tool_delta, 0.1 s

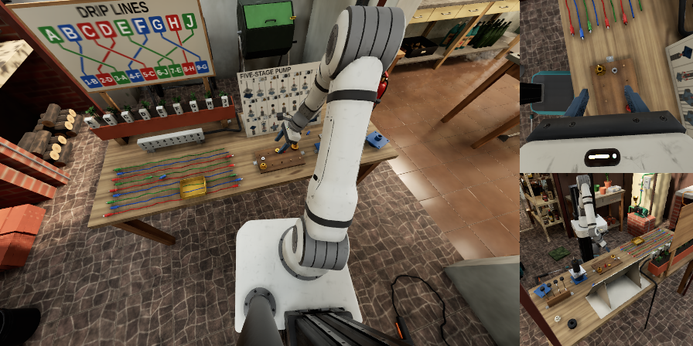R 92 636 542, -45 89 -6, -14 0 99, 67. Base. Camera 788, 0 85 52, 100 0 0

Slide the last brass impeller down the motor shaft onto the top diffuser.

R525493545506500488500 B500500500
